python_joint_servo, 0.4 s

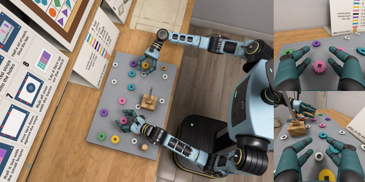R joints 29 32 -20 69 103 -72 9, 570 -167 79, 24 90 -37, 97 -26 0, 34, tips 19 -25 131, 19 25 131, -19 25 131, -19 -25 131. L joints 3 3 -10 104 12 -39 82, 606 134 80, 89 -26 -38, -28 -96 0, 48, tips 19 32 131, 19 -32 131, -19 -32 131, -19 32 131. Torso joints 685. Base. Camera 463 433 1264, 9 -37 -93, -97 -26 1
right.servo_j([0.514, 0.550, -0.344, 1.202, 1.797, -1.263, 0.151])
right.gripper.move(0.034)
right.move_thumb(0.019, -0.025, 0.131)
right.move_index(0.019, 0.025, 0.131)
right.move_middle(-0.019, 0.025, 0.131)
right.move_ring(-0.019, -0.025, 0.131)
left.servo_j([0.057, 0.049, -0.170, 1.822, 0.204, -0.688, 1.428])
left.gripper.move(0.048)
left.move_thumb(0.019, 0.032, 0.131)
left.move_index(0.019, -0.032, 0.131)
left.move_middle(-0.019, -0.032, 0.131)
left.move_ring(-0.019, 0.032, 0.131)
torso.move(0.685)
base.move(0.000, 0.000, 0.000)

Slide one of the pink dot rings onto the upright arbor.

right.move_ring(-0.019, -0.026, 0.131)
left.servo_j([0.042, 0.051, -0.175, 1.776, 0.212, -0.627, 1.416])
left.move_thumb(0.019, 0.033, 0.131)
